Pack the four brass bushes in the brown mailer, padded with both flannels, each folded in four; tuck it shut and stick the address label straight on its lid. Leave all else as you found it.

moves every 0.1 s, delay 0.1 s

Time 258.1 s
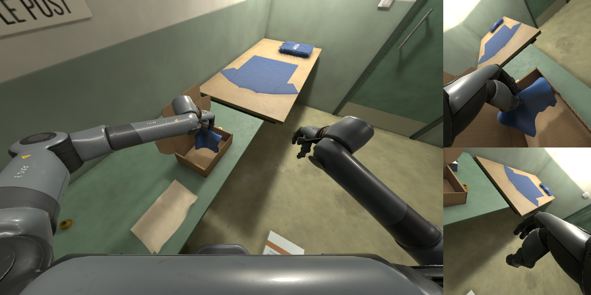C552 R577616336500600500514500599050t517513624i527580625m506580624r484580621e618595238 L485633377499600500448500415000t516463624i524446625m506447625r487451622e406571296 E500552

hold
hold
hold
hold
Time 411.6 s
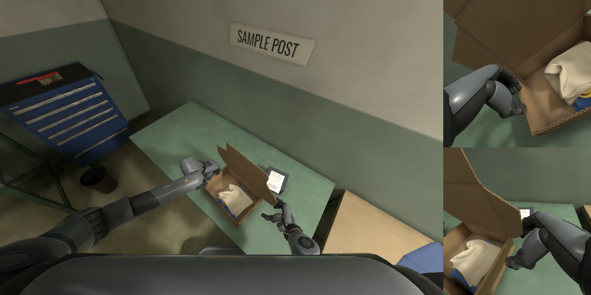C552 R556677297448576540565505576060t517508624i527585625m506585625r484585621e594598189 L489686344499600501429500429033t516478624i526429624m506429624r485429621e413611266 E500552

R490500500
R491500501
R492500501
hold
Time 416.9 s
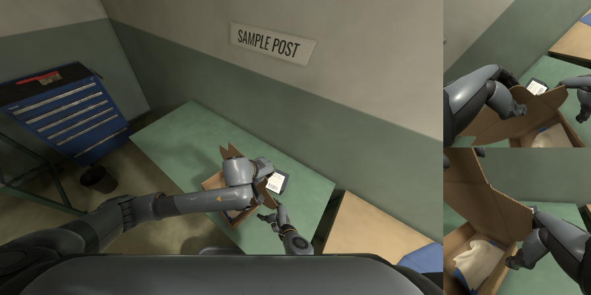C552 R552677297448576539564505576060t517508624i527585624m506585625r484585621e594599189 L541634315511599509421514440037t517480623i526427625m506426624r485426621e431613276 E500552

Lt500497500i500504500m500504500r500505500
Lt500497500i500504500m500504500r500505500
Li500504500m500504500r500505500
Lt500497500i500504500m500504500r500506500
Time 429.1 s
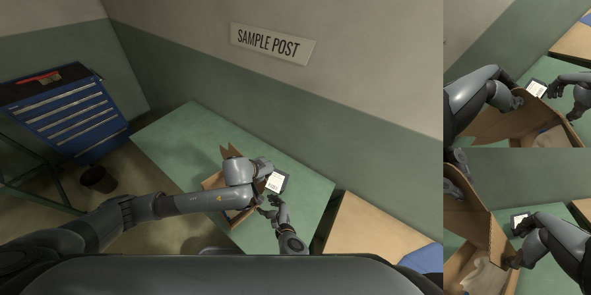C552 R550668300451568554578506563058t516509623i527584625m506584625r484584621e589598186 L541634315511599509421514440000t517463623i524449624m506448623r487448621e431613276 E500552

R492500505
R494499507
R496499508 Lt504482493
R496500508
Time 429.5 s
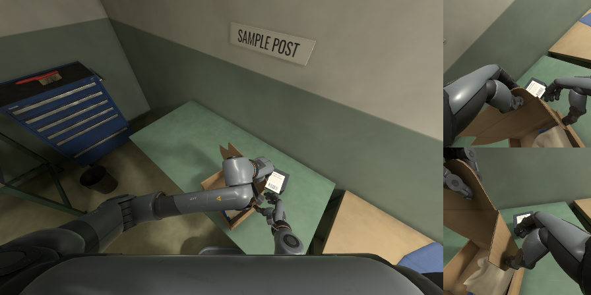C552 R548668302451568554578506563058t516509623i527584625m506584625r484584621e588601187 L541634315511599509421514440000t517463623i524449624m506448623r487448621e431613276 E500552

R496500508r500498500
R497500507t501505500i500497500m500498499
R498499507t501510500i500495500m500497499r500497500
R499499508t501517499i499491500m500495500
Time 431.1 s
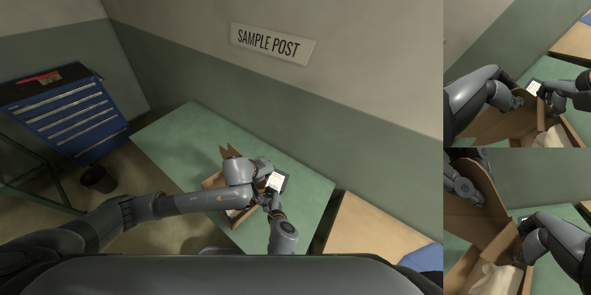C552 R546667311451569554578506563028t515524623i525567624m506571624r486566621e588607194 L540634315511599509421514440000t517463623i524449625m506448623r487448621e431613276 E500552

R500499503
hold
hold
Rt502506499i500498500m500499500r500499500
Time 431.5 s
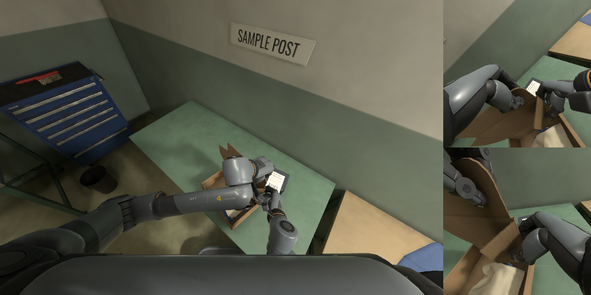C552 R546667311451568554578506563025t515526623i525565624m506569624r486564621e588607195 L541634315511599509421514440000t517463623i524449625m506448623r487448621e431613276 E500552

hold
Rt502506499
Rt502507499i500499500m500499500r500499500
Ri500499500
R501499502m500499500r500498500
R500499504r500498499
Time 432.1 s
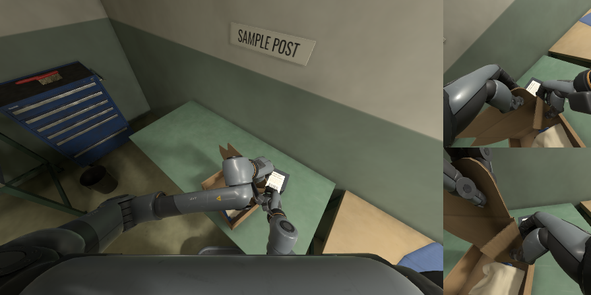C552 R546667311451568554578506563022t515527623i525564624m506568624r486564621e588607195 L541634315511599509421514440000t517463623i524449625m506448623r487448621e431613276 E500552

Rt502507499i500499500m500498500
Rt502508499i500498500r500498499
Rt502509498m500498499r500499500
Rt502510497i500497499m500498499
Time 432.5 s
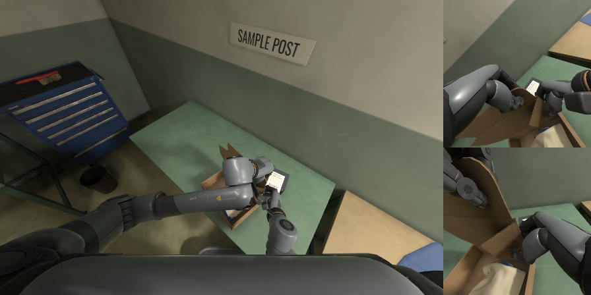C552 R545667312451569554578506563019t516529623i525562624m506566624r486562621e588608195 L541634315511599509421514440000t517463623i524449625m506448623r487448621e431613276 E500552

Rt502510497i500496499m500497499 Lt503483494i499511495m500505497
Rt502511497
Ri500497500r500498499
Rt502511497i500497499m500499500
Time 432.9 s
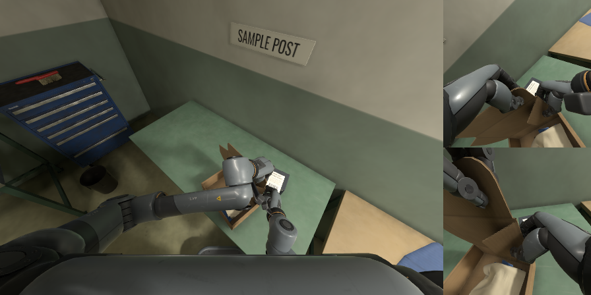C552 R545667312451569554578506563013t516533622i525559623m506564623r486562621e588608196 L541634315511599509421514440000t517463623i524449624m506448623r487449621e431613276 E500552

Rt502511497i500496499m500498500r500498499
Rt502512497i500495499
Rt501512497i500494499m500498500
Rt501511496i500494498m500498499
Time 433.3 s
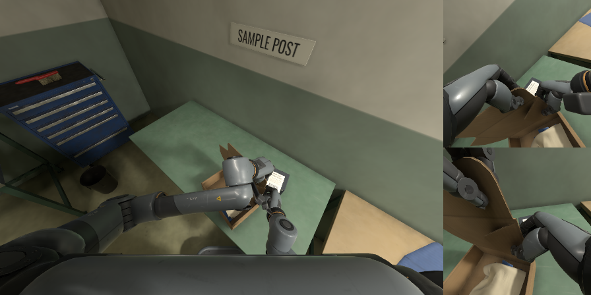C552 R545667312451568554578506563007t517537622i525558623m506562623r486562620e588608196 L541634315511599509421514440000t517463623i524449624m506448623r487449621e431613276 E500552

Rt501508497m500498500r500498500
Rt500505499i500495499
Rt500503499i500497499
Rt500502500i500497500m500500501
Rt500501500i500499500r500500501
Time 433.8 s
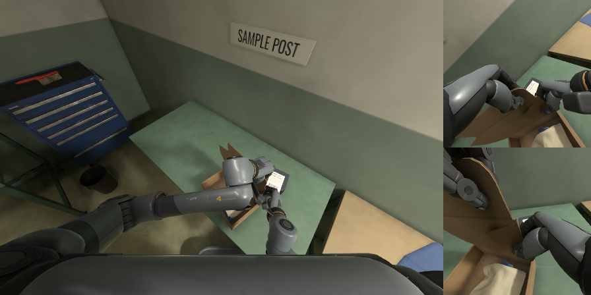C552 R545667313451568554578506562004t517538622i524557623m506560623r486561621e588608196 L541634315511599509421514440000t517463623i524449624m506448623r487449621e431613276 E500552

Rt499500500
Rt499500500i501500500m500501500
Rt500501500r500498499
Rt501501500
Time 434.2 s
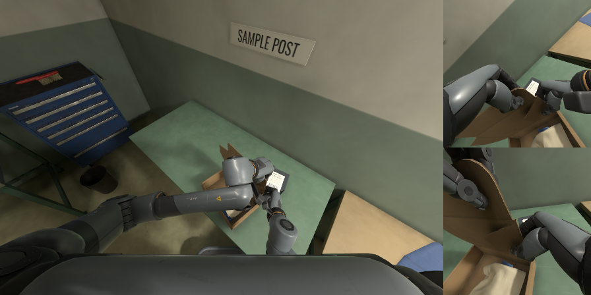C552 R545667312451568554578506563008t516535623i524558624m506561624r486561622e588608196 L541634315511599509421514440000t517463623i524449624m506448623r487449621e431613276 E500552

hold
Rr500499500
Rt500501500i501500500
R500501500500500501500t499500500r500499500
Rt500499500i500501500m500501500r500501500
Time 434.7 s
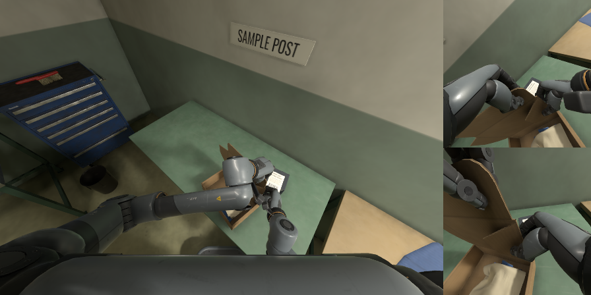C552 R545667312451568554578506563010t516533624i525558624m506561624r486561621e588608196 L541634315511599509421514440000t517463623i524449624m506448623r487449621e431613276 E500552

Rt500499500i500502500m500502500r500502500
Rt500498500i500503500m500503500r500503500
Rt501498500i500503500m500504500r500503500
R499500501t501492499i501509500m500508500r499508500
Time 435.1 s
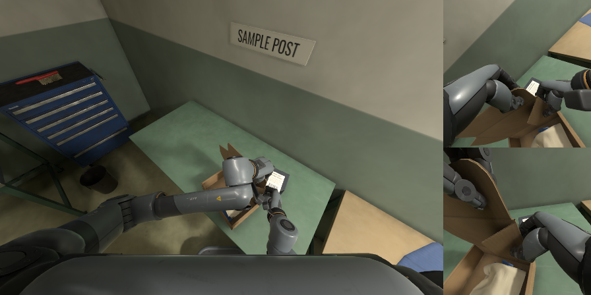C552 R546667312450568554578507563015t515530624i525560624m506563624r486563622e588607195 L541634315511599509421514440000t517463623i524449624m506448623r487449621e431613276 E500552

Rt502492499m500506500
Rt503493499r500505499
hold
R500500499t503494500i501506501m500504501r500504500
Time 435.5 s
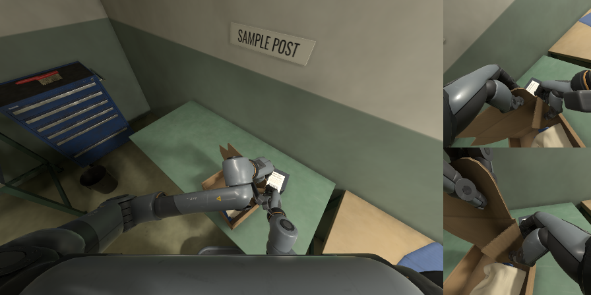C552 R545667312450568554578507563031t516521623i525569624m506570624r485570621e588608195 L541634315511599509421514440000t517463623i524449624m506448623r487449621e431613276 E500552

R500500498t502494500m500505501r500505500
R500500497t502493500i501507500m500507500r499506500
R500501496t501494500i500505500r500505500
R500502495t501495500i500505500m500505500r500505500
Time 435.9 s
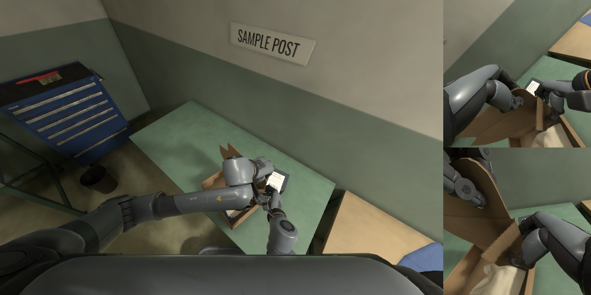C552 R545667312450568554578507563044t518515623i526575625m506575625r485575621e588607195 L541634315511599509421514440000t517463623i524449624m506448623r487449621e431613276 E500552

R500502492t501495500i500505500m500504500r500504500 Lm500504498r500503499
R500501490t500495500i500505500m500505500r500505500
R501501488e502492492
R503501486t499500500r500502500
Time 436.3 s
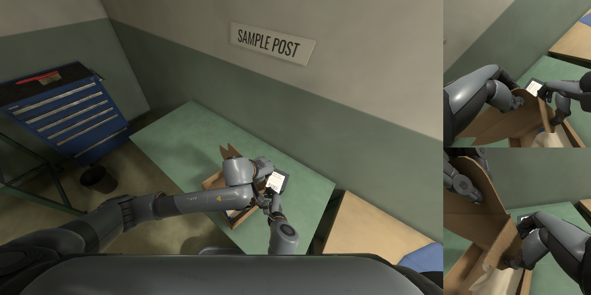C552 R546668308450568554578507563056t518509623i527581625m506581625r484581621e587606192 L541634315511599509421514440000t517463623i524449624m506448623r487449621e431613276 E500552

R506501484t499503501
R509501485
R512500488t499503500
R514500491
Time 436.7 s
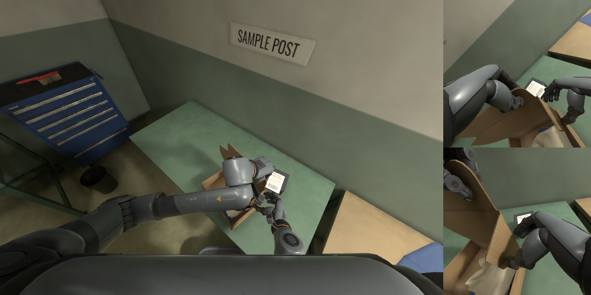C552 R548668302450568554578507563057t517509624i527582625m506583624r484583621e588601187 L541634315511599509421514440000t517463623i524449624m506448623r487449621e431613276 E500552

R514500492
R514499494
R514499495e509491497
R511500496
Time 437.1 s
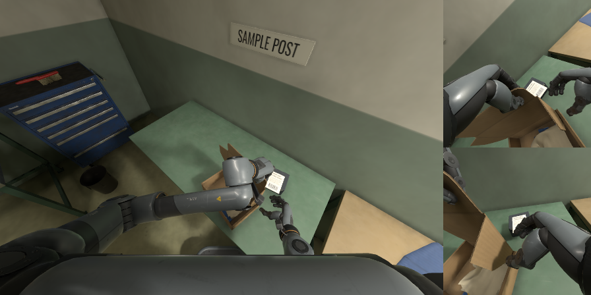C552 R554668299450568554578507563055t517511623i527582625m506583624r484583621e590597184 L541634315511599509421514440000t517463623i524449624m506448623r487449621e431613276 E500552

R505500498
hold
hold
Lt502486495i499508497m500503499
Lt500495499i500503499m500501500r500501500
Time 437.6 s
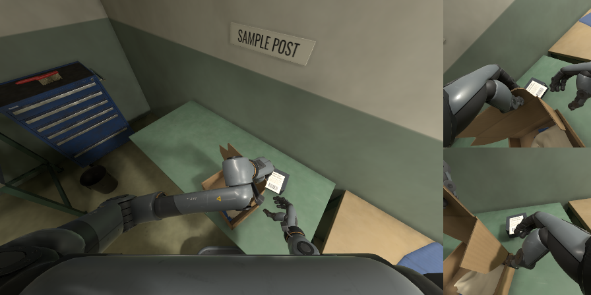C552 R557668298450568554578507563055t517511623i527582625m506583624r484583621e592595184 L541634315511599509421514440000t517463623i524449624m506448623r487449621e431613276 E500552

Lt500501500i500499500m500499500r500499500
Lt500501500i500499500r500499500
Lt500502500i500498500m500498500r500498500
Lt500502500i500498500m500497500r500497500
Lt500506500i501492500m500493500r499493500
Lt500506500i501489500m500491501r499488500
Lt500504500m500492501
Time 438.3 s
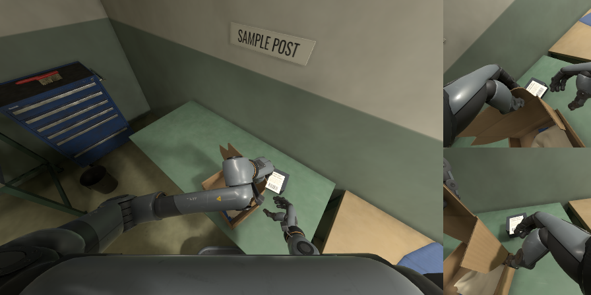C552 R557668298450568554578507563055t517511623i527582625m506583624r484583621e592595184 L541634315511599509421514440007t517467623i524444625m506444623r487444621e431613276 E500552

Lm500495501
hold
Lm500499500
Lm500499500
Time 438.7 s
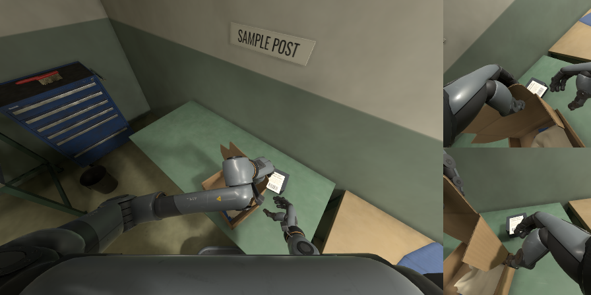C552 R557668298450568554578507563055t517511623i527582625m506583624r484583621e592595184 L541634315511599509421514440019t517471623i525435625m506435624r486434622e431613276 E500552

hold
L500498500t500503500i500497500m500497500r500498499
L499488499t500508500i501492500m500492500r499492499
L498476498t500514500i501487500m500487500r499490500
L497470499t500515500i501485500m500485500r499488500
L496470501r499489500
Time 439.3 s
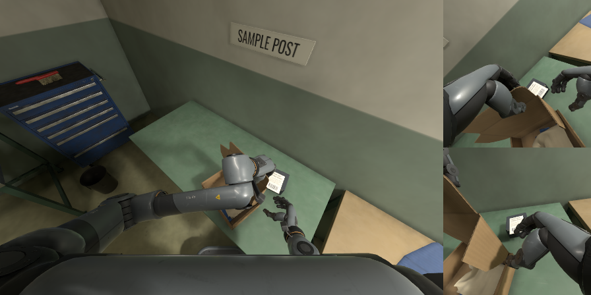C552 R557668298450568554578507563055t517511623i527582625m506583624r484583621e592595184 L540629314511599509421514440034t516478624i526428625m506428624r485428621e431612277 E500552

L492474510498500498500
R501498502499500500500 L487479521496499496500
R507490508497500497500 L483487531495498495500r500499500
R512482513495500494500 L481493537495497495500
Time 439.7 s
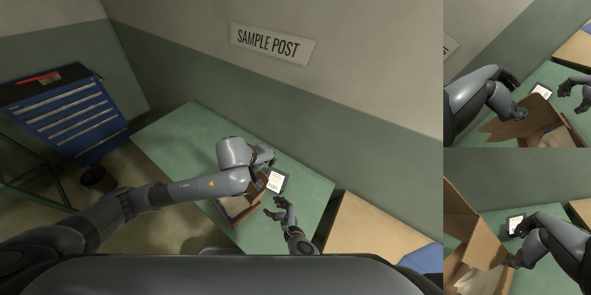C552 R558668298450568554578507562055t517511623i527582625m506583624r484583621e592595184 L537618319514599506422515439055t516489623i527418625m506417624r484417621e430609281 E500552

R515479515493500493500 L481497541494497494500
R516478517492500493500 L480499544494498493500
R517476518491500492500e532491529 L479499546494497493500
R517474519491500491500e531491532 L478498547493497493500
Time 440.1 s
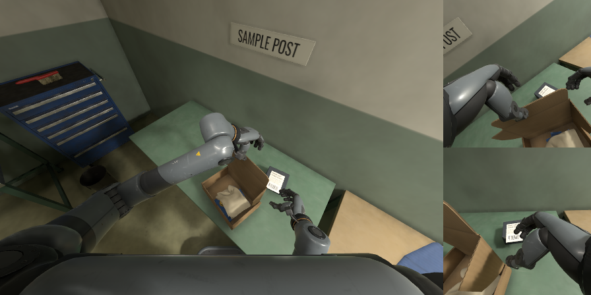C552 R564659304457577547578506562055t517511623i527582625m506583624r484583621e603592192 L528616336523597498426516435055t516489623i527417625m506417624r484417621e425607282 E500552

R513470521491500490500e526496534 L477500548493497493500
R507466523491500490500e520502537 L477505548493497493500
R497462523492501491500e513510541 L481515544493497492500
R489460522493501491500e504520544 L486526539493498492500
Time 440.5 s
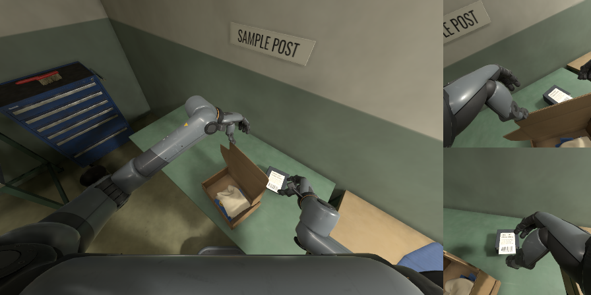C552 R570646313469588535579503562055t517511623i527582625m506583624r484583621e615590206 L519616356534594489430517430055t516489623i527417625m506417624r484417621e423602286 E500552

R486462520494500492500e484537537 L490530531494499493500
R486464518495500492500e466549532 L493529525495499494500
R482466517495500493500e467543544 L495530521496499494500
R475466520495500492500e474529565 L494532523495499494500
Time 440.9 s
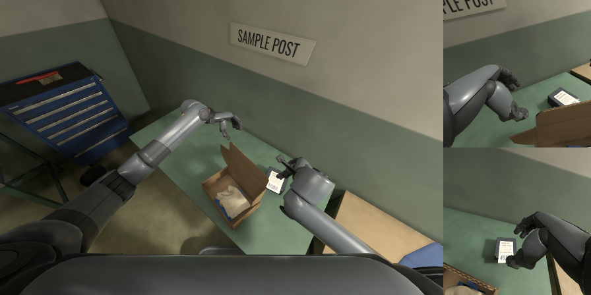C552 R565630321480594527579499561055t517511623i527583625m506583624r484583621e609604222 L514628370544588480433517427055t516489623i527417625m506417624r484417621e427601288 E500552

R473471520496500492500e478516568 L494531522495499495500
R475483517497500495500e481508551 L497524517496499496500
R477492512499500497500e484505535 L498518511497499497500
R478494508501500498500e470514520 L498514507498499497500
